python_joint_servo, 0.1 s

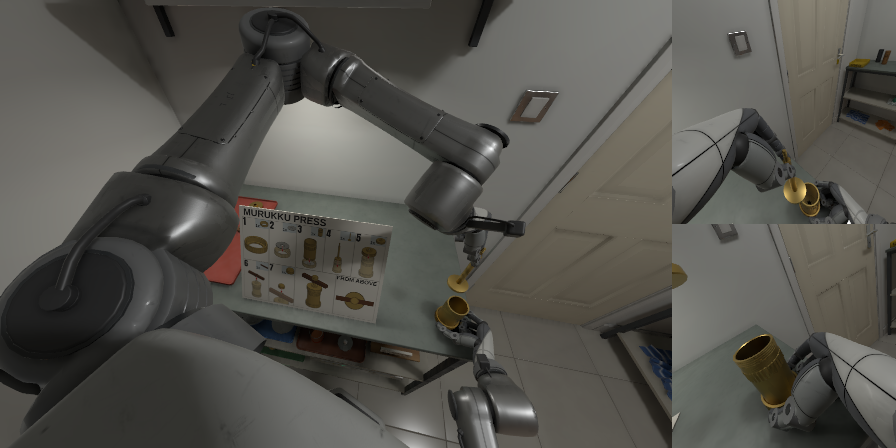R joints -13 15 -29 114 -2 -30 79, 504 -107 16, 36 77 -53, 91 -42 -1, 37, tips 13 14 134, 16 87 135, 7 48 68, -11 46 60. L joints 100 44 -87 121 -124 59 -63, 501 -63 298, -4 -42 -91, -100 9 0, 0, tips 17 -40 134, 18 -60 135, 7 -49 68, -11 -47 60. Torso joints 845. Base. Head 32 47. Camera 122 42 684, 58 36 -73, 53 -85 0
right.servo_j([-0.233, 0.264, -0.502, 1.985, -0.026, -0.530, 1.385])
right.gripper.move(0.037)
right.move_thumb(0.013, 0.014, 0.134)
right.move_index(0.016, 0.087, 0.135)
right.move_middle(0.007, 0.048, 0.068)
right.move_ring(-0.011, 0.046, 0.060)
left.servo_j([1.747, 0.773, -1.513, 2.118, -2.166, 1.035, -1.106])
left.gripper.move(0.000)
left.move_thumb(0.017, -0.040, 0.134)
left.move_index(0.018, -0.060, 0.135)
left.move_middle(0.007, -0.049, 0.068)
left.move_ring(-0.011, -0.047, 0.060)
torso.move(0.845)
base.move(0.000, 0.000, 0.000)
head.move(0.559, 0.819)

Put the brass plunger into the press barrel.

right.servo_j([-0.236, 0.262, -0.501, 1.976, -0.032, -0.515, 1.379])
right.gripper.move(0.022)
right.move_thumb(0.011, 0.041, 0.129)
right.move_index(0.019, 0.059, 0.129)
left.servo_j([1.680, 0.659, -1.534, 2.062, -2.282, 1.062, -1.042])
left.gripper.move(0.001)
left.move_thumb(0.022, -0.077, 0.114)
left.move_index(0.025, -0.024, 0.114)
left.move_middle(0.007, -0.048, 0.068)
left.move_ring(-0.011, -0.046, 0.060)
base.move(0.000, 0.000, -0.001)
